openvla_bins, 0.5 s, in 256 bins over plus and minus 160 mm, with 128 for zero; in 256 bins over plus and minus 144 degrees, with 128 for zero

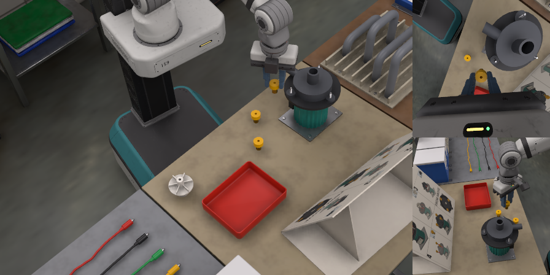R 178 -144 1601, 9 62 78, 96 14 -23, 26. Camera 1368, -9 -62 -78

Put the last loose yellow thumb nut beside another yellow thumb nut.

87 166 157 133 160 169 38
